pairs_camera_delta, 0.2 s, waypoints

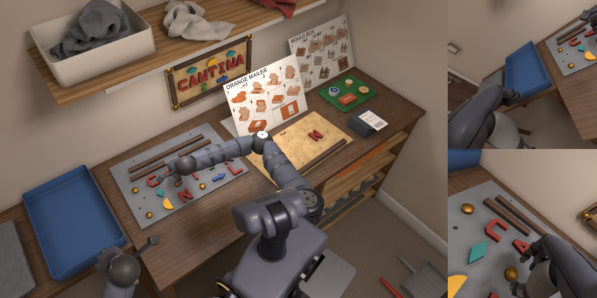R -201 127 1460, 3 65 76, -54 -63 56, 21, tips 15 22 124, 15 72 126, 6 43 74, -10 40 66, -21 39 59. L -297 352 1014, 3 65 76, 74 50 -45, 96, tips 15 12 123, 21 -106 124, 4 -106 125, -13 -107 122, -28 -104 102. Base. Camera 1246, -3 -64 -76

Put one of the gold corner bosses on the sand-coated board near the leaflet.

R: position x=+0 y=+6 z=+7 grip=+1 thumb thumb_x=+0 thumb_y=+0 thumb_z=+0 index index_x=-1 index_y=+0 index_z=+0 middle middle_x=+0 middle_y=+0 middle_z=+0 ring ring_x=+0 ring_y=+0 ring_z=+0 little little_x=+1 little_y=+1 little_z=+0 | L: position x=+0 y=+0 z=+0 | base forward=+0 left=+0 turn_left=+0.0
